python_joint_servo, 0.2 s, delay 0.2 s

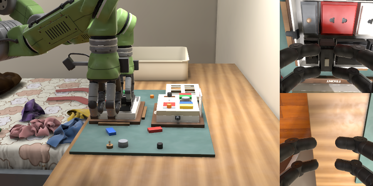R joints 25 -5 55 65 117 152 4, 472 -376 149, 0 0 -100, 4 100 0, 24, tips 18 -20 130, 18 20 130, -18 20 131, -18 -20 131. L joints -24 -8 53 55 44 -125 -25, 476 22 69, 0 0 -100, 4 100 0, 16, tips 18 17 130, 18 -16 130, -18 -16 130, -18 17 130. Torso joints 772. Base. Camera 588 -1186 430, -5 96 -27, 100 5 -2
right.servo_j([0.429, -0.095, 0.953, 1.140, 2.041, 2.647, 0.075])
right.gripper.move(0.024)
right.move_thumb(0.018, -0.020, 0.130)
right.move_index(0.018, 0.020, 0.130)
right.move_middle(-0.018, 0.020, 0.131)
right.move_ring(-0.018, -0.020, 0.131)
left.servo_j([-0.415, -0.133, 0.934, 0.956, 0.766, -2.179, -0.431])
left.gripper.move(0.016)
left.move_thumb(0.018, 0.017, 0.130)
left.move_index(0.018, -0.016, 0.130)
left.move_middle(-0.018, -0.016, 0.130)
left.move_ring(-0.018, 0.017, 0.130)
torso.move(0.772)
base.move(0.000, 0.000, 0.000)

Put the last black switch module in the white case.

left.servo_j([-0.413, -0.125, 0.908, 0.954, 0.745, -2.146, -0.453])
left.gripper.move(0.001)
left.move_thumb(0.018, 0.010, 0.127)
left.move_index(0.018, -0.005, 0.125)
left.move_middle(-0.018, -0.004, 0.124)
left.move_ring(-0.018, 0.004, 0.124)
